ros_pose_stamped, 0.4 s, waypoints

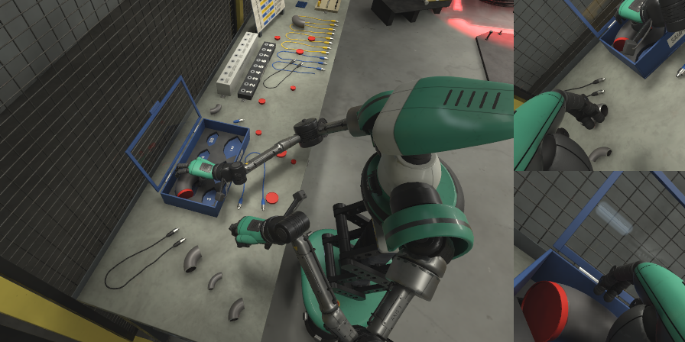R 726 -125 56, 56 -16 -81, 79 -19 58, 66, tips 15 6 124, 24 87 125, 6 87 125, -10 41 66, -22 40 59. L 470 172 195, 0 1 -100, -91 42 0, 70, tips 15 -4 124, 24 -89 125, 6 -90 125, -10 -40 66, -21 -39 60. Base. Camera 450 546 1020, 2 -60 -80, -100 -3 0
right_pose: {position: {x: 0.7260, y: -0.1250, z: 0.0556}, orientation: {x: 0.752, y: 0.585, z: 0.177, w: 0.247}}
right_gripper: {position: 0.0658}
right_thumb: {thumb_x: 0.0150, thumb_y: 0.0062, thumb_z: 0.1244}
right_index: {index_x: 0.0237, index_y: 0.0870, index_z: 0.1253}
right_middle: {middle_x: 0.0058, middle_y: 0.0869, middle_z: 0.1255}
right_ring: {ring_x: -0.0099, ring_y: 0.0406, ring_z: 0.0656}
right_little: {little_x: -0.0217, little_y: 0.0395, little_z: 0.0592}
left_pose: {position: {x: 0.4699, y: 0.1722, z: 0.1955}, orientation: {x: -0.538, y: 0.843, z: 0.002, w: 0.004}}
left_gripper: {position: 0.0704}
left_thumb: {thumb_x: 0.0152, thumb_y: -0.0041, thumb_z: 0.1245}
left_index: {index_x: 0.0237, index_y: -0.0894, index_z: 0.1252}
left_middle: {middle_x: 0.0060, middle_y: -0.0898, middle_z: 0.1251}
left_ring: {ring_x: -0.0097, ring_y: -0.0399, ring_z: 0.0658}
left_little: {little_x: -0.0211, little_y: -0.0395, little_z: 0.0596}
base: {forward: 0.0000, left: 0.0000, turn_left: 0.000}

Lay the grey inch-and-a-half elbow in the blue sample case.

right_pose: {position: {x: 0.7053, y: -0.1267, z: 0.1038}, orientation: {x: 0.747, y: 0.593, z: 0.176, w: 0.243}}
right_gripper: {position: 0.0659}
right_thumb: {thumb_x: 0.0150, thumb_y: 0.0051, thumb_z: 0.1242}
right_index: {index_x: 0.0238, index_y: 0.0873, index_z: 0.1253}
right_middle: {middle_x: 0.0058, middle_y: 0.0872, middle_z: 0.1255}
right_little: {little_x: -0.0208, little_y: 0.0395, little_z: 0.0592}
left_pose: {position: {x: 0.4699, y: 0.1720, z: 0.1956}, orientation: {x: -0.538, y: 0.843, z: 0.002, w: 0.004}}
left_gripper: {position: 0.0709}
left_thumb: {thumb_x: 0.0151, thumb_y: -0.0038, thumb_z: 0.1243}
left_index: {index_x: 0.0237, index_y: -0.0900, index_z: 0.1252}
left_middle: {middle_x: 0.0060, middle_y: -0.0896, middle_z: 0.1251}
left_ring: {ring_x: -0.0098, ring_y: -0.0403, ring_z: 0.0655}
left_little: {little_x: -0.0217, little_y: -0.0395, little_z: 0.0590}
base: {forward: 0.0000, left: 0.0002, turn_left: 0.000}
